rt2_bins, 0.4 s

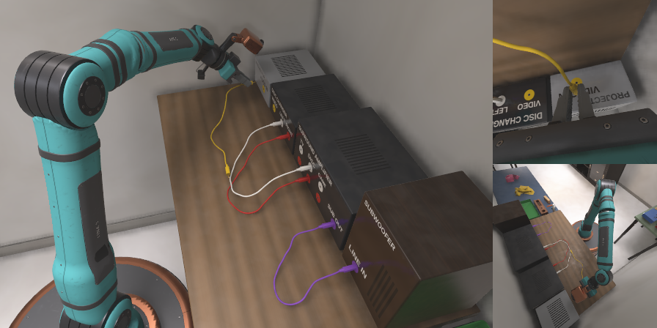R 451 700 868, 67 17 -72, -24 97 0, 11. Camera 435 -369 1580, 1 69 -72, 100 -2 0

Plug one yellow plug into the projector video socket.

0 141 132 113 128 128 128 255
